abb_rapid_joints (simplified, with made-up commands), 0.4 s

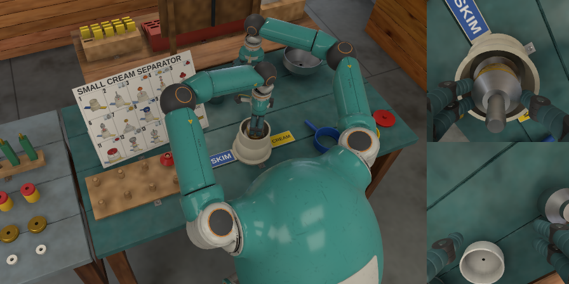R joints 116 61 -80 74 101 -92 -13, 610 -235 124, 0 0 -100, 63 77 0, 80, tips 0 -49 145, 12 48 146, -12 48 147. L joints 139 24 -91 90 -65 77 51, 394 -125 131, -1 0 -100, 76 -64 -1, 50, tips 0 33 145, 12 -35 146, -12 -33 146. Torso joints 394. Base. Camera -264 448 1174, 51 -31 -80, -50 -87 2
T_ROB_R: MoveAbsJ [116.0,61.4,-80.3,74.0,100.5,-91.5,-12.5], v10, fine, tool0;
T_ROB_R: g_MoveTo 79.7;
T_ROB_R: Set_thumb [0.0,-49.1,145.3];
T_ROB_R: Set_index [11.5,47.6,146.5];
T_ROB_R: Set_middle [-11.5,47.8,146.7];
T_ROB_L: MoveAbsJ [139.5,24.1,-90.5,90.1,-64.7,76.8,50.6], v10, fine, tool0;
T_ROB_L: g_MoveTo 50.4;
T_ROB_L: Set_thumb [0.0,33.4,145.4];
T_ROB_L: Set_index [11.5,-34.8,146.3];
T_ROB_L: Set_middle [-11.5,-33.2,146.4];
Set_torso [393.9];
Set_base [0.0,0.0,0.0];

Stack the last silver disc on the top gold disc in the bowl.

T_ROB_R: g_MoveTo 80.3;
T_ROB_R: Set_thumb [0.0,-49.4,145.3];
T_ROB_R: Set_index [11.5,48.0,146.4];
T_ROB_R: Set_middle [-11.5,48.2,146.7];
T_ROB_L: g_MoveTo 57.0;
T_ROB_L: Set_thumb [0.0,37.1,145.6];
T_ROB_L: Set_index [11.5,-37.5,146.4];
T_ROB_L: Set_middle [-11.5,-35.9,146.5];
Set_base [0.0,0.2,0.0];
